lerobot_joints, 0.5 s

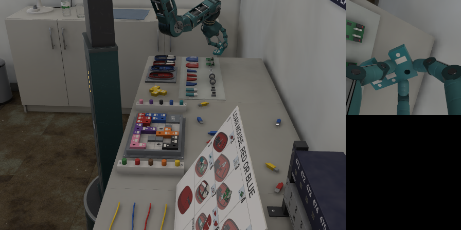R joints -25 16 92 21 -96 50, 526 226 108, 62 10 -78, 70 -51 50, 29, tips 0 -22 153, 21 12 152, -18 11 152. Torso joints 756. Base. Camera -278 -1464 687, 27 84 -47, 95 -30 0
{"j1.pos": -25.5, "j2.pos": 16.4, "j3.pos": 92.1, "j4.pos": 20.5, "j5.pos": -96.0, "j6.pos": 50.4, "grip.pos": 19, "thumb_x.pos": 0.0, "thumb_y.pos": -21.9, "thumb_z.pos": 152.9, "index_x.pos": 21.4, "index_y.pos": 12.3, "index_z.pos": 152.1, "middle_x.pos": -18.3, "middle_y.pos": 10.6, "middle_z.pos": 151.9, "t1.pos": 756.1, "forward.pos": 0.0, "left.pos": 0.0, "turn_left.pos": 0.0}

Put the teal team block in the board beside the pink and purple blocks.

{"j1.pos": -26.4, "j2.pos": 13.5, "j3.pos": 102.5, "j4.pos": 36.5, "j5.pos": -102.2, "j6.pos": 107.0, "grip.pos": 9, "thumb_x.pos": 0.0, "thumb_y.pos": -11.5, "thumb_z.pos": 148.8, "index_x.pos": 12.1, "index_y.pos": 4.0, "index_z.pos": 147.8, "middle_x.pos": -11.1, "middle_y.pos": 4.8, "middle_z.pos": 148.2, "t1.pos": 756.1, "forward.pos": 0.0, "left.pos": 0.0, "turn_left.pos": 0.0}
